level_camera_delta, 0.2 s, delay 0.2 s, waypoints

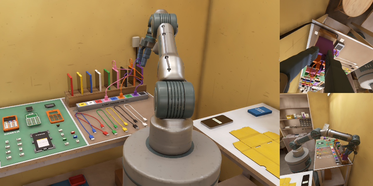R 26 451 1498, -28 93 -22, 58 -2 -82, 24. Base. Camera 622, 1 39 92, 100 -3 0

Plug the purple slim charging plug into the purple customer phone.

R510474506500501499500 B501500500
